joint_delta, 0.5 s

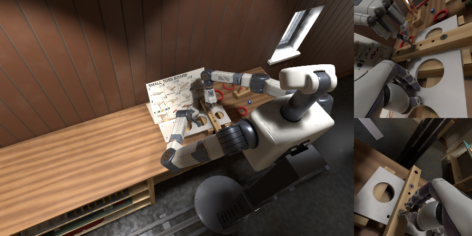R joints 62 -1 -84 36 93 -99 -134, 505 -22 141, 0 -2 -100, -99 13 0, 2, tips 15 37 124, 23 54 126, 5 54 126, -10 43 56, -22 42 51. L joints 19 34 -46 90 61 -42 -35, 481 112 81, 6 -9 -99, -50 86 -11, 14, tips 15 -32 125, 21 -61 126, 4 -61 125, -13 -62 122, -27 -64 109. Torso joints 899. Base. Camera -200 616 1362, 48 -27 -84, -40 -91 6

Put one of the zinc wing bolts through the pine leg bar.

R503475499458489486458498t503521492i498489496m500491495r500500500l500500500 L498494496484507509485503t499503500i500500499m500500499r500500500l500500500 B500500500
